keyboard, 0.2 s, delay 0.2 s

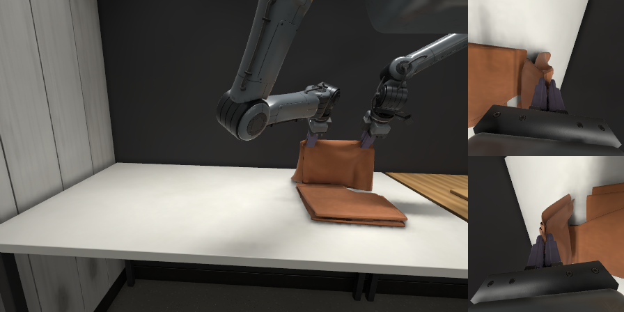R 499 173 872, 3 83 55, -5 55 -83, 7. L 297 173 883, 3 83 55, 4 -55 83, 8. Base. Camera 380, 1 26 97, 100 -2 0

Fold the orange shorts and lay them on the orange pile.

R> f1 s5 i1 x6 L> f1 s4 i1 x2
